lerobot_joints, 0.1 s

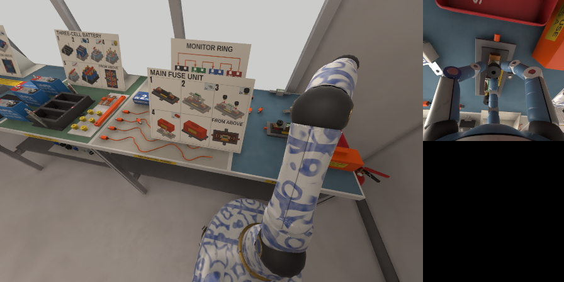R joints -8 33 -39 76 20 78 172, 552 -147 67, -1 -1 -100, -93 37 0, 32, tips 0 -24 146, 21 12 147, -21 12 146. Torso joints 375. Base. Camera 13 166 542, 60 13 -79, 21 -98 0
{"j1.pos": -8.4, "j2.pos": 32.8, "j3.pos": -38.9, "j4.pos": 76.3, "j5.pos": 19.7, "j6.pos": 77.8, "j7.pos": 171.7, "grip.pos": 23, "thumb_x.pos": 0.0, "thumb_y.pos": -24.3, "thumb_z.pos": 146.3, "index_x.pos": 21.2, "index_y.pos": 12.2, "index_z.pos": 146.6, "middle_x.pos": -20.6, "middle_y.pos": 11.9, "middle_z.pos": 146.2, "t1.pos": 375.0, "forward.pos": 0.0, "left.pos": 0.0, "turn_left.pos": 0.0}

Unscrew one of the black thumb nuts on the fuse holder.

{"j1.pos": -8.4, "j2.pos": 32.8, "j3.pos": -38.8, "j4.pos": 76.3, "j5.pos": 19.6, "j6.pos": 77.8, "j7.pos": 171.4, "grip.pos": 20, "thumb_x.pos": 0.0, "thumb_y.pos": -21.3, "thumb_z.pos": 146.3, "index_x.pos": 18.2, "index_y.pos": 10.2, "index_z.pos": 146.6, "middle_x.pos": -17.6, "middle_y.pos": 10.4, "middle_z.pos": 146.2, "t1.pos": 375.0, "forward.pos": 0.2, "left.pos": 0.1, "turn_left.pos": 0.0}
